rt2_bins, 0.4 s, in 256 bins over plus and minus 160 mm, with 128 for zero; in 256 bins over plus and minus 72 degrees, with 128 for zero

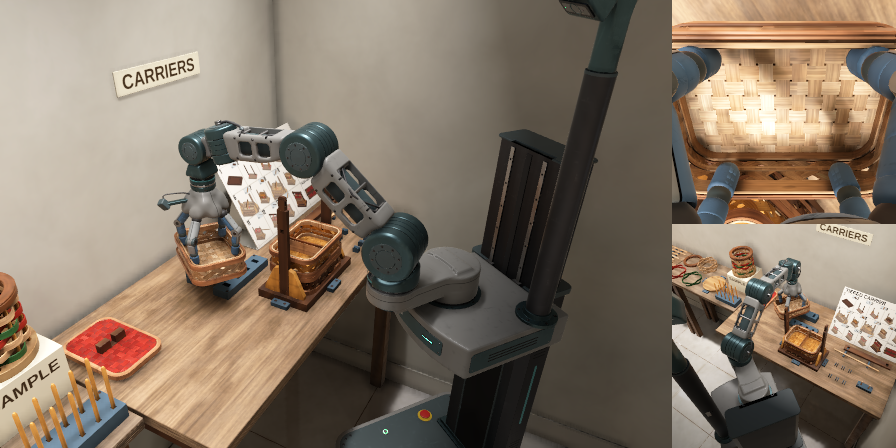R 530 -368 962, 1 0 -100, -66 -75 -1, 122, tips 0 -71 158, 71 0 158, 0 70 158, -70 0 158. Base. Camera 739 766 1646, -39 -78 -49, -90 44 2

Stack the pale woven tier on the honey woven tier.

0 60 107 155 128 128 79 0 128 126 127 131 128 127 128 131 127 125 128 126 128 128 128
